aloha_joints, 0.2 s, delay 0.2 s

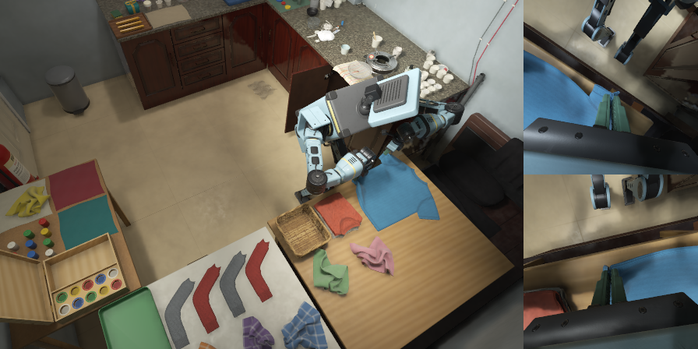R joints 125 34 -87 134 92 -92 96, 353 -106 818, -1 0 -100, -6 100 0, 5. L joints 139 42 -91 139 112 -82 121, 302 128 865, -16 -7 -98, -41 91 0, 5. Torso joints 277. Base. Camera 1033 -1070 2361, -50 27 -83, 44 90 3
[2.424, 0.728, -1.589, 2.434, 1.949, -1.436, 2.113, 0.05, 2.180, 0.596, -1.521, 2.334, 1.614, -1.604, 1.676, 0.05, 0.277, 0.000, 0.000, 0.000]

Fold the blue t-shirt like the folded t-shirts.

[2.405, 0.719, -1.568, 2.323, 1.998, -1.492, 1.942, 0.07, 2.176, 0.602, -1.505, 2.264, 1.675, -1.613, 1.620, 0.06, 0.277, 0.000, 0.000, 0.000]
